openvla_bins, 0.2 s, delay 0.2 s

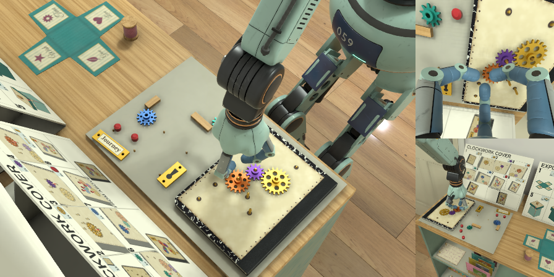R 51 40 975, -4 52 86, 46 77 -44, 17, tips 0 -17 132, 14 8 132, -14 8 132. Camera 1713, 3 -51 -86

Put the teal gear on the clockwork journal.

124 111 138 131 115 104 33 128 128 128 128 128 128 128 128 128
